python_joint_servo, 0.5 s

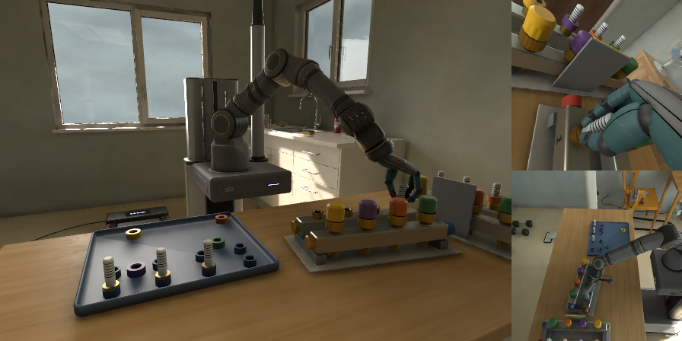R joints -39 43 -27 85 69 36 -73, 559 257 91, -1 6 -100, 68 73 4, 6, tips 12 27 104, 20 43 105, 5 48 104. Torso joints 573. Base. Camera 1050 -329 307, -90 39 -21, 39 92 0
arm.servo_j([-0.679, 0.752, -0.465, 1.479, 1.200, 0.637, -1.272])
arm.gripper.move(0.006)
arm.move_thumb(0.012, 0.027, 0.104)
arm.move_index(0.020, 0.043, 0.105)
arm.move_middle(0.005, 0.048, 0.104)
torso.move(0.573)
base.move(0.000, 0.000, 0.000)

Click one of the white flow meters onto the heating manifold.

arm.servo_j([-0.698, 0.741, -0.491, 1.480, 1.167, 0.659, -1.235])
arm.gripper.move(0.000)
arm.move_thumb(0.015, 0.042, 0.099)
arm.move_index(0.018, 0.035, 0.102)
arm.move_middle(0.005, 0.042, 0.102)
